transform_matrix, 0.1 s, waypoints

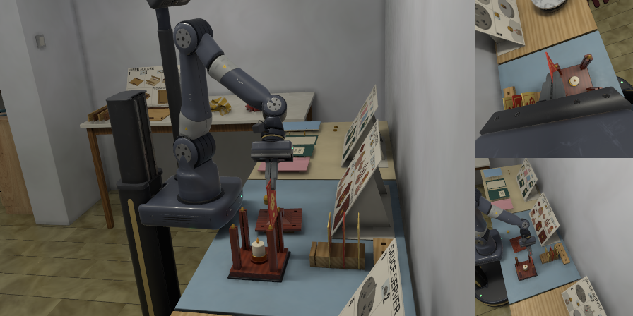R 373 -225 256, 4 -62 -78, -100 -4 -2, 1. Base. Camera 695 -1394 777, -31 89 -34, 95 30 -10
matrix: 0.023 -0.999 0.041 0.373 -0.783 -0.043 -0.620 -0.225 0.621 -0.018 -0.784 0.256; gripper: 0.001
base: 0.000 0.000 0.000

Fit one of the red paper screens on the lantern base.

matrix: 0.022 -0.999 0.041 0.373 -0.785 -0.042 -0.617 -0.225 0.618 -0.019 -0.786 0.203
